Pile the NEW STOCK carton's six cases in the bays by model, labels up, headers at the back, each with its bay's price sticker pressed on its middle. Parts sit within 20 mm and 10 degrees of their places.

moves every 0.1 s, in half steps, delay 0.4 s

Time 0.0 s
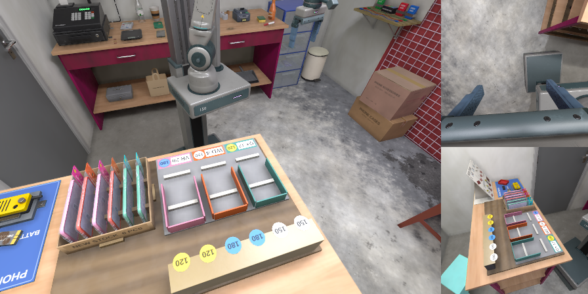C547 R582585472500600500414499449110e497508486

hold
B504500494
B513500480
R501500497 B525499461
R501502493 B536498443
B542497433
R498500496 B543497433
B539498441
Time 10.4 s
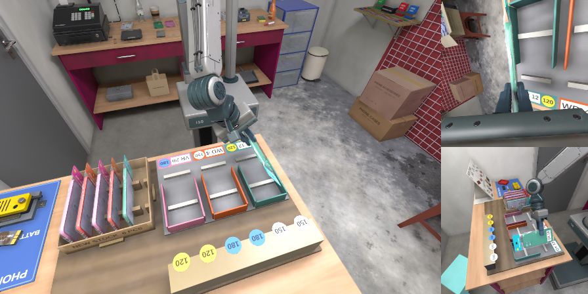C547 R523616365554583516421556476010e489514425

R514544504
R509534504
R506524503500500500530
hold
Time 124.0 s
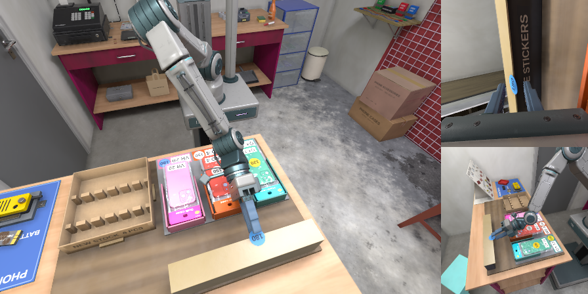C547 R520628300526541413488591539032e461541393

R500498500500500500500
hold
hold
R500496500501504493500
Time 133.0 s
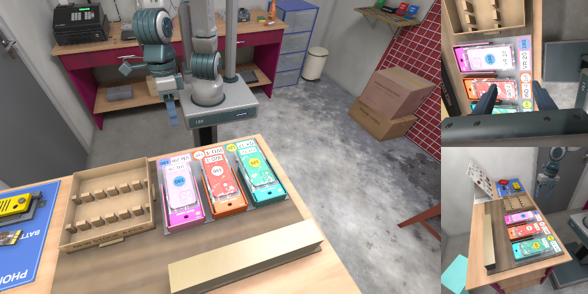C547 R465599371505598483472517594060e483506459

hold
hold
hold
R498500501
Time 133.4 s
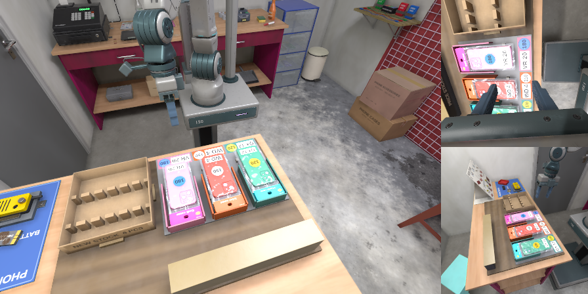C547 R465599372505598483472518594060e483506459

hold
hold
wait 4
R502500499
hold
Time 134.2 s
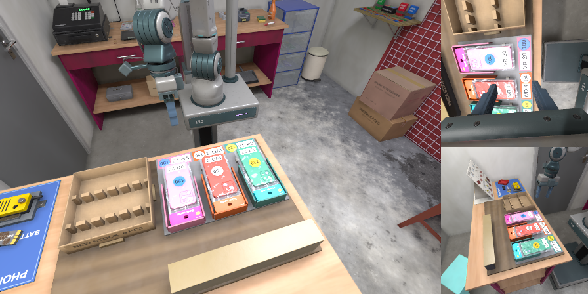C547 R465599372505598483472518594060e483506459

hold
hold
hold
hold
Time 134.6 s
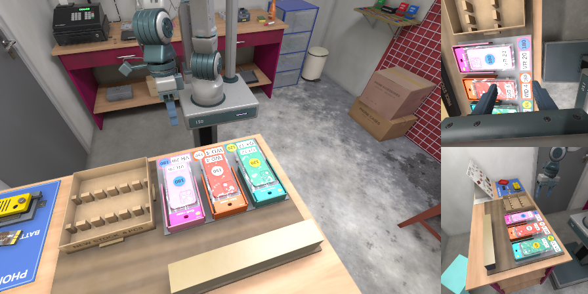C547 R465599372505598483472518594060e483506459

done
